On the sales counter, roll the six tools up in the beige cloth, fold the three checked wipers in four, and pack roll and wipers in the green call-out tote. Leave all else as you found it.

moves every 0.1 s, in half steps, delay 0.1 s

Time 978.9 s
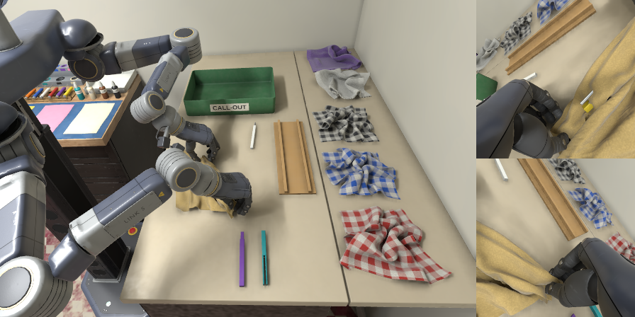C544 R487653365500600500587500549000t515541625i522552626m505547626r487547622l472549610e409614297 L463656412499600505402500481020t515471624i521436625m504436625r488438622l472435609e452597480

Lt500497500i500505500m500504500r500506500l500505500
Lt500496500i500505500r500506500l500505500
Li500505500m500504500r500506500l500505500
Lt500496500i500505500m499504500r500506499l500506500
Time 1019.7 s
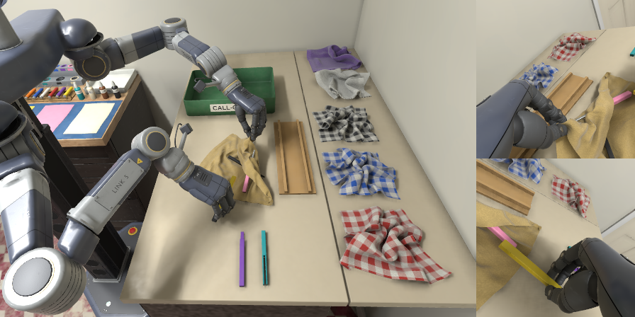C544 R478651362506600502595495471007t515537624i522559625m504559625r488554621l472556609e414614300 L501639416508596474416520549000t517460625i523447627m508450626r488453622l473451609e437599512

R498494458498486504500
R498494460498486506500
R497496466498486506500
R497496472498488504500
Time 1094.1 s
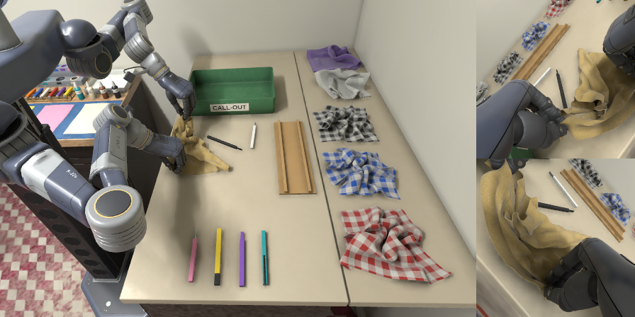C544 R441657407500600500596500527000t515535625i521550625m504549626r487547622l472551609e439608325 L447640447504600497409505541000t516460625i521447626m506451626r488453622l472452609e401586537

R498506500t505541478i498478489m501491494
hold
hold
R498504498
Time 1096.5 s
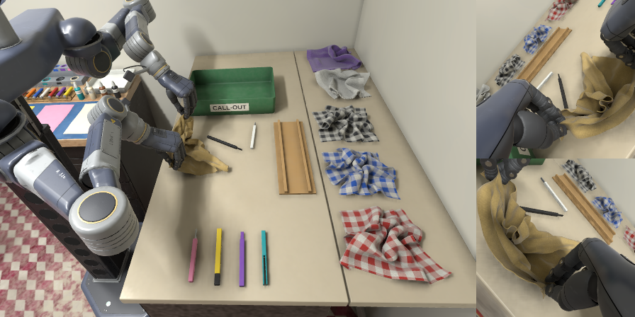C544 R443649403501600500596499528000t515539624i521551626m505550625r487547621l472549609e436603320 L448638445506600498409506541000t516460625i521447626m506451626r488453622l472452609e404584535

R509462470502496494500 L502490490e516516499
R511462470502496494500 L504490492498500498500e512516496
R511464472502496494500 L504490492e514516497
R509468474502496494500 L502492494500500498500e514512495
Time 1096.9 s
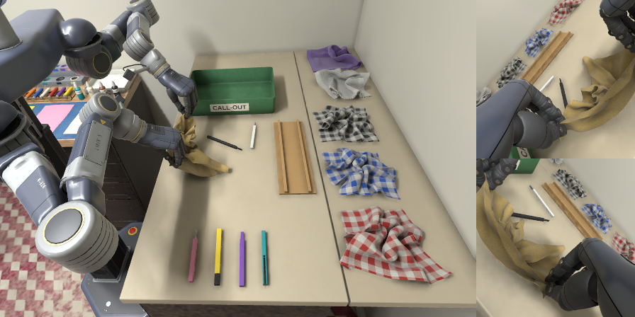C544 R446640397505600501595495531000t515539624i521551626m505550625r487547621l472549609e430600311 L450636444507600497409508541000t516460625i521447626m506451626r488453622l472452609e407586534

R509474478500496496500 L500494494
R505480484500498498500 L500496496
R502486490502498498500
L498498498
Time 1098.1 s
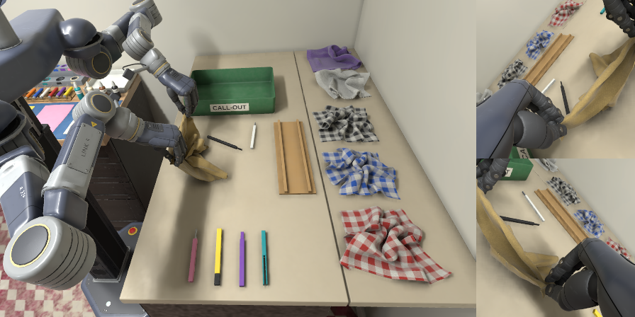C544 R448635392508600503594492533000t515539624i521551626m505550625r487547621l472549609e423599304 L450634442508600497409508541000t516460625i521447626m506451626r488453622l472452609e410587533

R503482486500502496500 L502482488498500496500
R507472476502502492500 L507470478498500492500e531502483
R511460466502500490500 L509460468496498490500e545510480
R514450456504502488500 L514450460494498488500e553506468
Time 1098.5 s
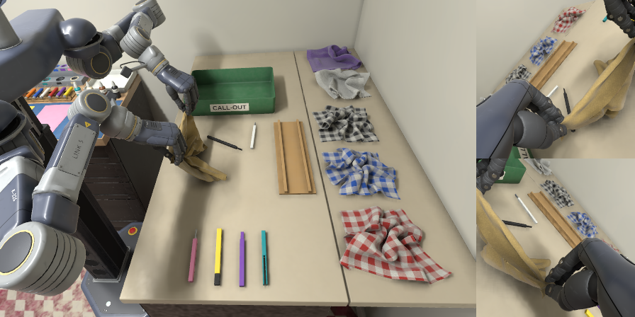C544 R450630389512599504594487532000t515539624i521551626m505550625r487547621l472549609e419599302 L452630439512599495410513541000t516460625i521447626m506451626r488453622l472452609e413587532

R516442451505502486500 L518442455495498486500e562504460
R518440449505502484500 L518438453493498484500e556490452
R520438451505502484500 L520438455493498484500e546478454
R524438455505502484500 L526438459493498486500e546494454
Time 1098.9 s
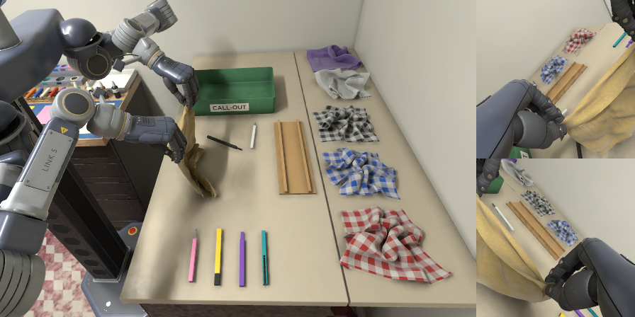C544 R455616377524597507592475530000t515539624i521551626m505550625r487547621l472549609e404600292 L458615427524596490411526538000t516459625i521447626m506451626r488453622l472452609e428585521

R532440459505502486500 L531442465493498486500e540500458
R541442468505502486500 L541444472495496486500
R547444474505502486500 L547444478495498486500
R551446476505502486500e504498500 L551444480495498486500
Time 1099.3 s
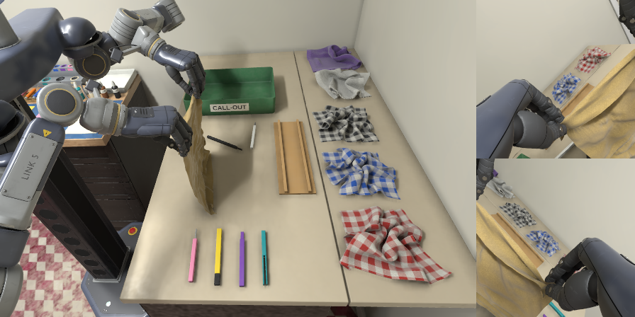C544 R463604370534594510589465528000t515539624i521551626m505550625r487547621l472549609e399601291 L466604421533593487413535535000t516459625i521447626m506451626r488453622l472452609e434584514

R553444478505502486500e508490502 L553444482495498486500
R553444480505502486500 L553444482495498486500
R553444480503502484500 L553446484495498486500e509486484
R555448480503502484500 L553450484494498488500e509486484
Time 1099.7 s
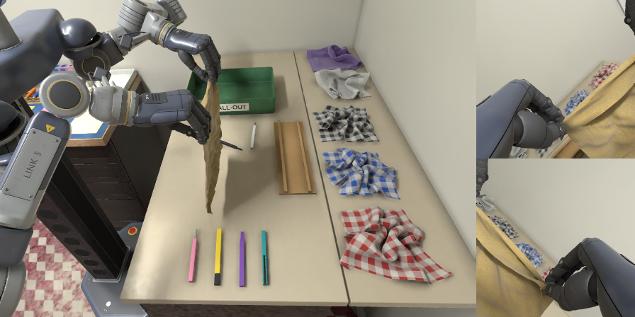C544 R476592365543590513586455525000t515539624i521551626m505550625r487547621l472549609e401600291 L478591416542589484417545532000t516459625i521447626m506451626r488453622l472452609e437581510

R555450482505502486500 L553450484494498488500e511490480
R553458484502502490500 L553458486496500488500e511496482
R551468488502502492500 L550470490496500492500e509498484
R548480492502502494500 L548480494
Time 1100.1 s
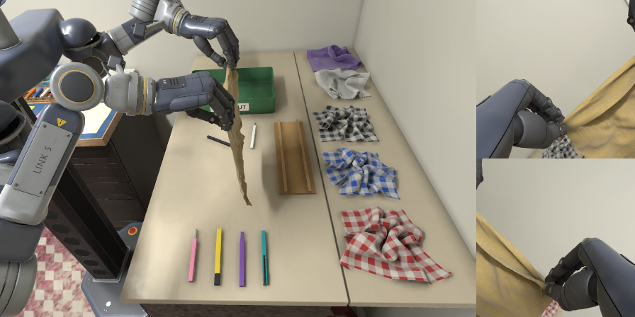C544 R490581360551585514582447523000t515539624i521551626m505550625r487547621l472549609e407597294 L493581412550585482421553530000t516459625i521447626m506451626r488453622l472452609e439578505

R546490494 L546490496498500496500
R546494496 L546496498
R546496498500500498500 L544498498
R540498498e522498511 L540498500
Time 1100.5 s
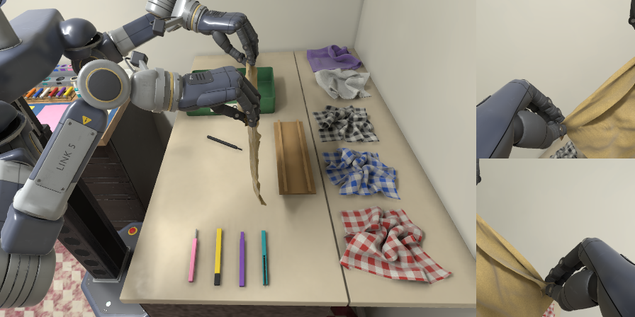C544 R501579359552584514581446522000t515539624i521551626m505550625r487547621l472549609e413597297 L504579411551584481422554530000t516459625i521447626m506451626r488453622l472452609e442580502

R532498499e516498509 L532498499
R520498501e514500507 L520498501
R512498500e510502504 L510498500
R504498500e504502504 L504500502
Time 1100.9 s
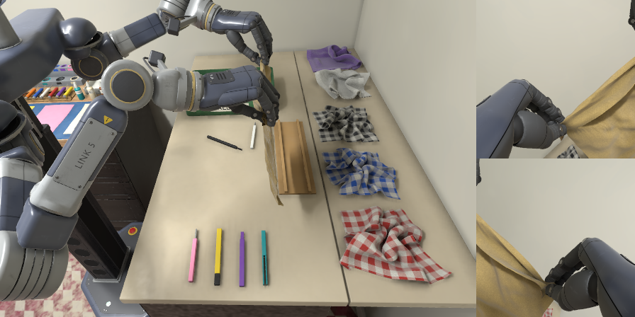C544 R507580359552584514581446522000t515539624i521551626m505550625r487547621l472549609e415597299 L509579411551584481422555530000t516459625i521447626m506451626r488453622l472452609e443580500

hold
L498498502
hold
hold
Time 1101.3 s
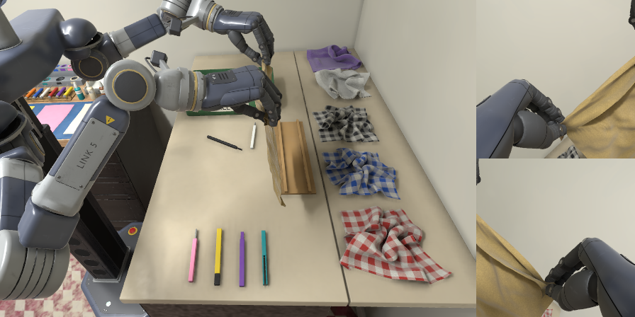C544 R508579359552584514581446522000t515539624i521551626m505550625r487547621l472549609e416597299 L510579411551584481422555530000t516459625i521447626m506451626r488453622l472452609e443580500

hold
L496498502
L496498504
L496498504
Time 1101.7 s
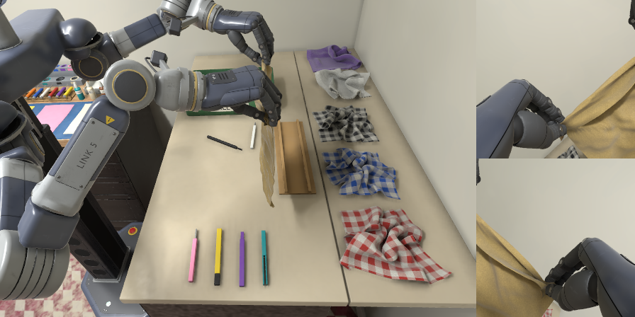C544 R508579359552584514581446522000t515539624i521551626m505550625r487547621l472549609e416597299 L510579411551584481422555530000t516459625i521447626m506451626r488453622l472452609e443580500

hold
hold
hold
hold
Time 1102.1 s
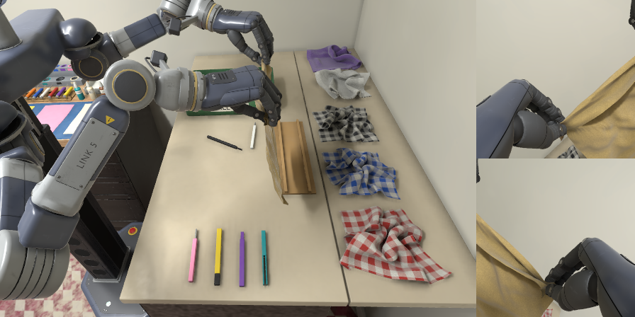C544 R508580359552584514581446522000t515539624i521551626m505550625r487547621l472549609e416597299 L510579411551584481422555530000t516459625i521447626m506451626r488453622l472452609e443580500

hold
hold
hold
hold
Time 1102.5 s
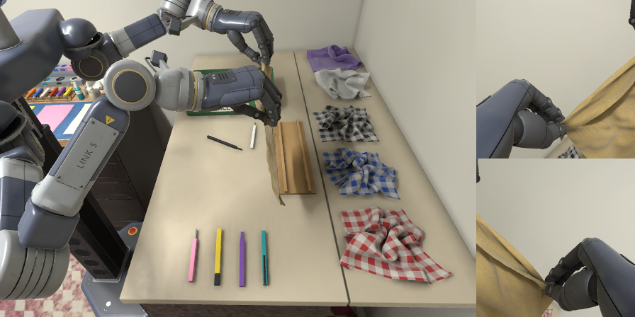C544 R508580359552584514581446522000t515539624i521551626m505550625r487547621l472549609e416597299 L510579411551584481422555530000t516459625i521447626m506451626r488453622l472452609e443580500

hold
hold
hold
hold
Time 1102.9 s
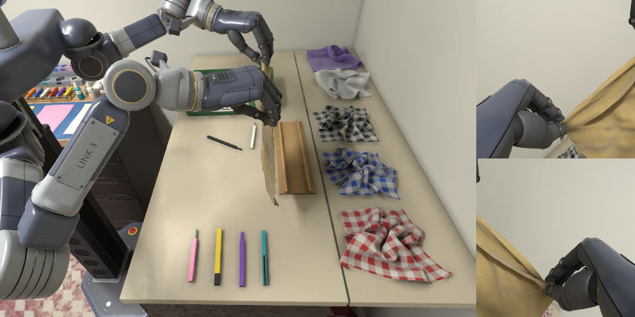C544 R508580359552584514581446522000t515539624i521551626m505550625r487547621l472549609e416597299 L510579411551584481422555530000t516459625i521447626m506451626r488453622l472452609e443580500

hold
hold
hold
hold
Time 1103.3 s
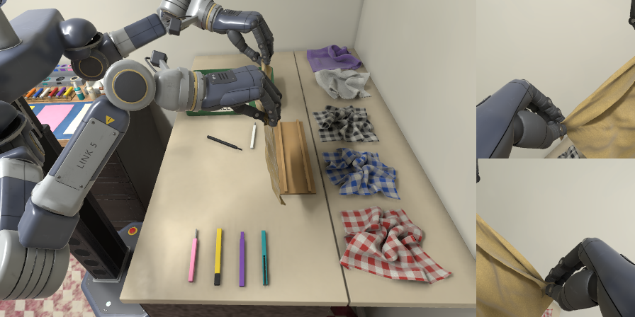C544 R508580359552584514581446522000t515539624i521551626m505550625r487547621l472549609e416597299 L510579411551584481422555530000t516459625i521447626m506451626r488453622l472452609e443580500

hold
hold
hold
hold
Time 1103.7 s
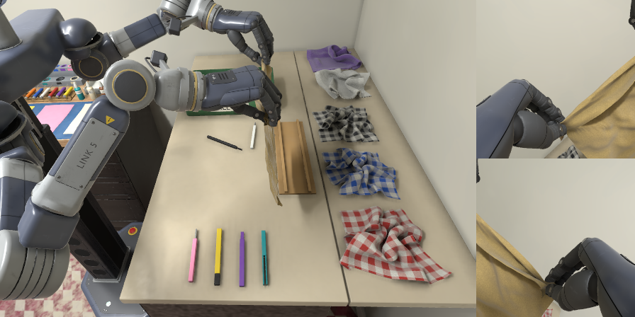C544 R508580359552584514581446522000t515539624i521551626m505550625r487547621l472549609e416597299 L510579411551584481422555530000t516459625i521447626m506451626r488453622l472452609e443580500

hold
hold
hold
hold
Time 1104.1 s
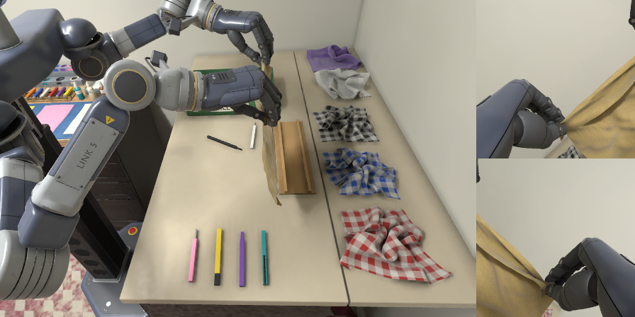C544 R508580359552584514581446522000t515539624i521551626m505550625r487547621l472549609e416597299 L510579411551584481422555530000t516459625i521447626m506451626r488453622l472452609e443580500

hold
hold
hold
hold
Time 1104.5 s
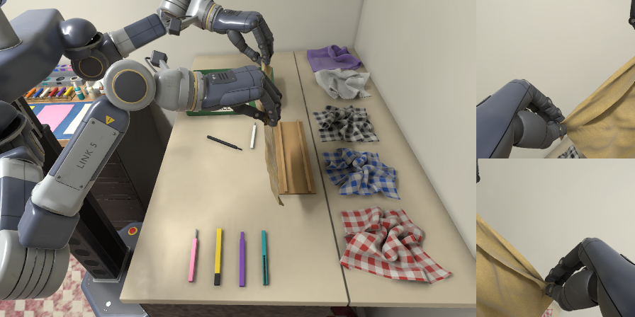C544 R508580359552584514581446522000t515539624i521551626m505550625r487547621l472549609e416597299 L510579411551584481422555530000t516459625i521447626m506451626r488453622l472452609e443580500

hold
R498504504 L498504504
R502512504498500502500 L502512504500500502500
R506522506498500504500 L506522506502500504500e500504502
R508530508498500504500 L508530506502500506500
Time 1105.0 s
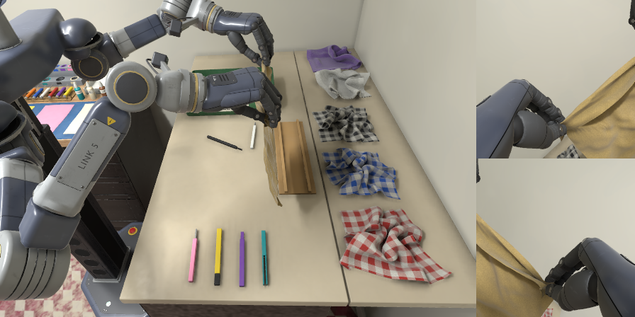C544 R508581359552584514581446523000t515539624i521551626m505550625r487547621l472549609e416597299 L510581411551584481421554530000t516459625i521447626m506451626r488453622l472452609e443581500

R510538510498500506500 L512538508502500506500
R510544510498500508500e506510504 L512544510502500506500
R506546508498500508500 L506546510502498508500
R498546508498500506500 L498546508504498508500
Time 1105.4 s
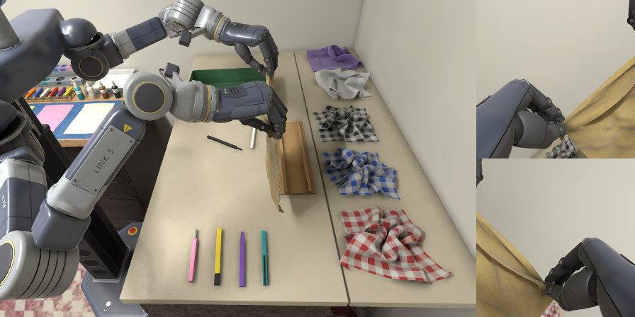C544 R511591361547587512584452524000t515539624i521551626m505550625r487547621l472549609e417600300 L513591413546587483418549530000t516459625i521447626m506451626r488453622l472452609e443585501

R486544507498500508500 L488544506504500508500
R478540505498500508500 L478542505504500508500e496512512
R472540505498500508500 L470540505504500508500
R464540505498500510500 L466538505504500508500
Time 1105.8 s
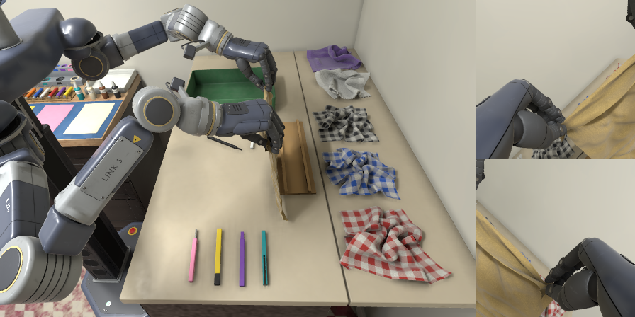C544 R508600362542590511587456524000t515539624i521551626m505550625r487547621l472549609e416603300 L510600414541590485416544531000t516459625i521447626m506451626r488453622l472452609e443588503

R460538504498500510500e482510489 L462540505504500510500
R458538504498500510500e478508487 L458540504504500510500
R454538502498500510500 L454536502504500510500
R454538502498500510500 L452536502504500510500
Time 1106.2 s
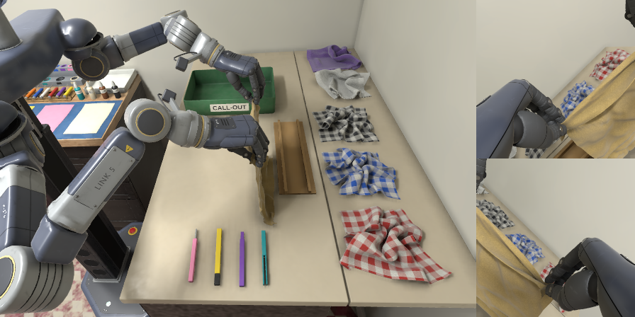C544 R500609363536593509589463525000t515539624i521551626m505550625r487547621l472549609e412606297 L502609415535593487413537532000t516459625i521447626m506451626r488453622l472452609e442591505

R454538504496500512500 L452538502504500510500e496506510
R454536504496500512500 L454538504504500510500
R452538504498500510500 L454538504504500510500
R452538502498500510500e476510491 L452538502504500510500
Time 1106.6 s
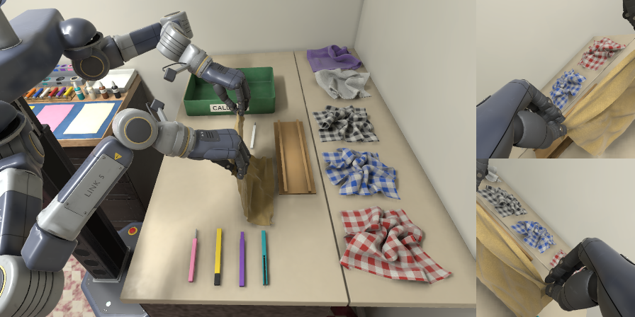C544 R490618363528596507592471525000t515539624i521551626m505550625r487547621l472549609e408609295 L492618415528596490410529533000t516459625i521447626m506451626r488453622l472452609e441592506

R454536502498500512500 L452538502504500510500
R454536502498498512500 L454536502504500510500
R456536504498498510500 L456536502504500510500
R458534504496500508500 L456534502504502510500e500508498
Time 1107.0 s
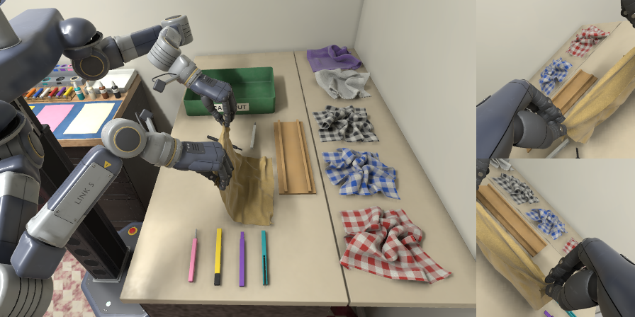C544 R479627364521598506594479526000t515539624i521551626m505550625r487547621l472549609e402612294 L481627416520598492408522533000t517459625i521447626m506451626r488453622l472452609e441595507

R460532502496500508500 L460530502504502508500e500502498
R462528503498500508500 L462528503504500508500
R464526503498500508500 L464526501504500508500
R466526501498500508500e484504495 L464526501504500508500
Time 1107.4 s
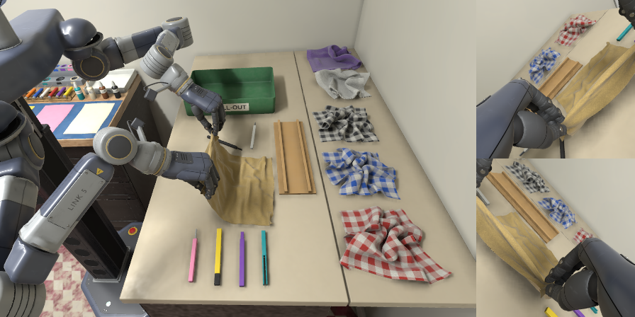C544 R470634364515599504595485527000t515539624i521551626m505550625r487547621l472549609e398616293 L472634416514599495407515534000t517459625i521447626m506451626r488453622l472452609e441597507

R466526503498500508500e484500493 L466526503502500506500
R466526503498500508500e486506497 L466526503502500506500
R466526503498500508500 L466526503504500508500
R464526503498500508500 L464526501504500508500
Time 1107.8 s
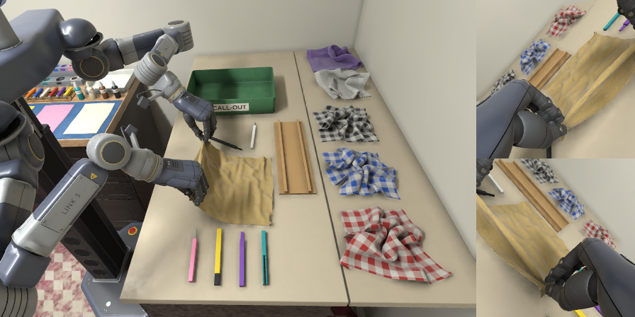C544 R463640364509600502596491527000t515539624i521551626m505550625r487547621l472549609e394617292 L465640416509600497407509535000t517459625i521447626m506451626r488453622l472452609e442599506

R466526501498500506500 L466528501502500506500
R466526501498500506500 L466526501502500506500
R470522501498500506500 L470522501502500506500e502506494
R474518503498500506500 L474520501502500506500e502504494
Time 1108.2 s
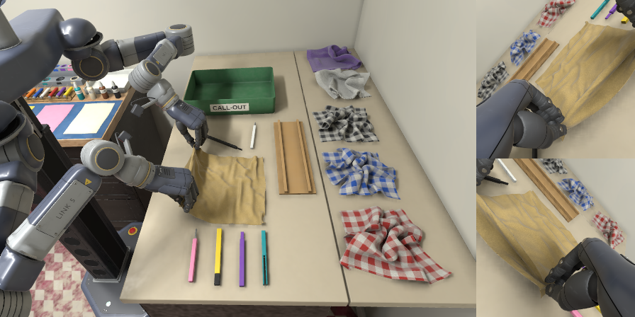C544 R455647364504600500596496527000t515539624i521551626m505550625r487547621l472549609e390620292 L457646416503600499406503534000t517459625i521447626m506451626r488453622l472452609e442602504

R480514503 L480514503502500504500e502502498
R488510502500500504500 L488508504
L494502502
hold
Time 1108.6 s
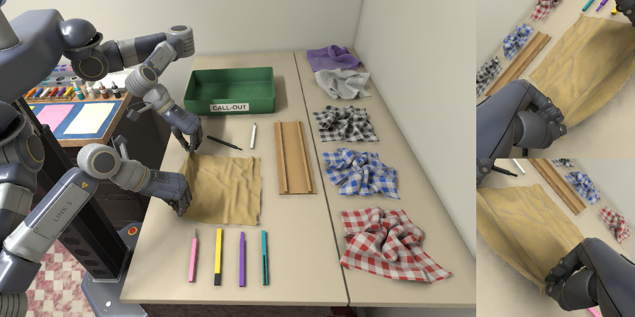C544 R451650364501600500596500527000t515540624i521551626m505550625r487547621l472549609e388621291 L453650416500600500406500535000t517459625i521447626m506451626r488453622l472452609e443602503

hold
hold
R496500500
R496502500 L498500500
R496504500 L496504500
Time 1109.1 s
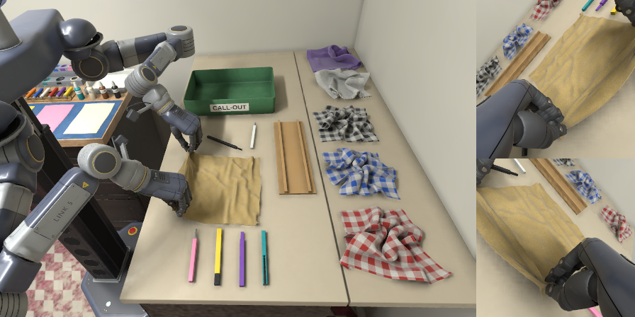C544 R451650364500600500596500527000t515540624i521551626m505550625r487547621l472549609e388621291 L453650416500600500406500535000t517459625i521447626m506451626r488453622l472452609e443602503

R496506500 L494508500
R494510500 L494510500
R492514500 L494514500
R492514498 L492518500
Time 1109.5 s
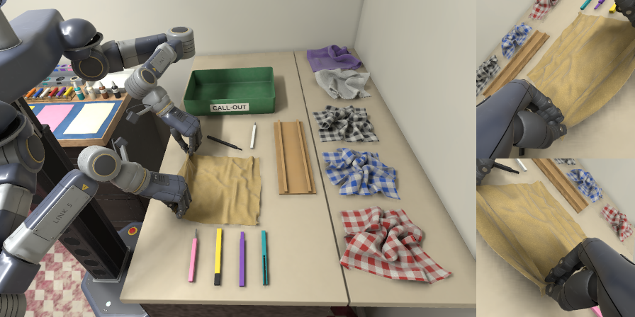C544 R450652364500600500596500527000t515540624i521551626m505550625r487547621l472549609e386623292 L452652416500600500406500534000t517459625i521447626m506451626r488453622l472452609e443604503

R494514498 L492516500
R494512500 L494512500
R494508500 L496508500
R496506500e494496498 L498504500
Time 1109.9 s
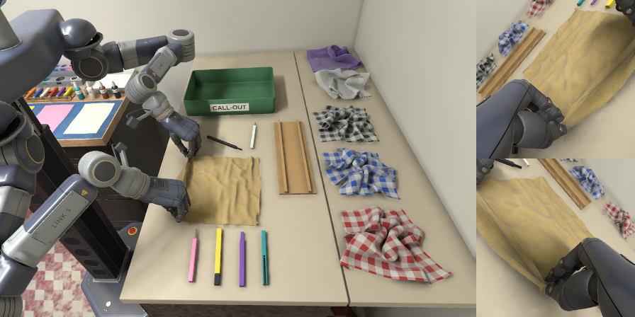C544 R449655364500600500596500527000t515540624i521551626m505550625r487547621l472549609e383625292 L451655416500600500406500535000t517459625i521447626m506451626r488453622l472452609e443606502

L498502500
hold
L498500502
hold
